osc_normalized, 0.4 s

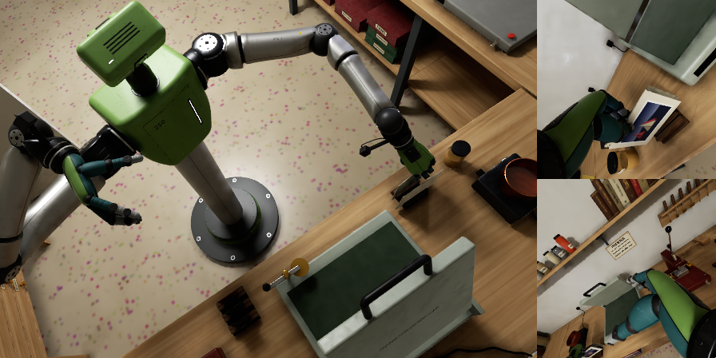R 364 -212 608, 65 67 -35, 69 -72 -11, 96, tips 15 -12 123, 21 106 124, 4 106 125, -13 107 122, -28 104 102. L 730 377 153, 19 33 -93, -92 39 -5, 0, tips 16 -42 124, 21 -55 125, 4 -52 125, -12 -50 122, -27 -50 109. Camera 788 -191 1199, -35 23 -91, 75 65 -13

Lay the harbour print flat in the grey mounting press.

[0.000, 0.000, 0.000, 0.000, 0.000, 0.000, -1.00, 0.000, 0.000, 0.000, 0.000, 0.000, 0.000, 0.000, 0.000, 0.000, 0.000, 0.000, 0.000, 0.000, 0.000, 0.000, -0.056, -0.104, 0.462, -0.145, 0.038, 0.213, 1.00, 0.000, 0.000, 0.000, -0.005, 0.008, -0.002, 0.000, 0.000, 0.000, 0.000, 0.000, 0.000, 0.000, 0.000, 0.000]
